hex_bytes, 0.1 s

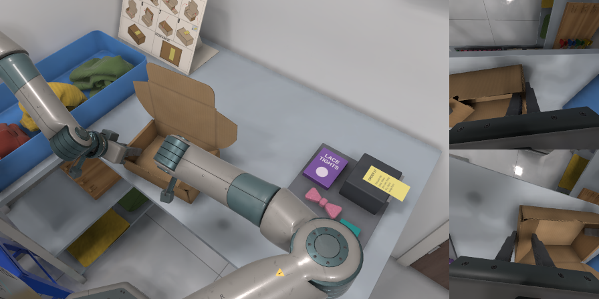R -98 768 477, 6 92 39, -85 -15 50, 41. L -300 796 585, 30 82 50, -86 0 51, 9. Base. Camera 828, -2 81 59, 100 3 0

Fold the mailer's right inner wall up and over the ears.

8307FC82C87B7647C0B00800800800800800800FFF800800800
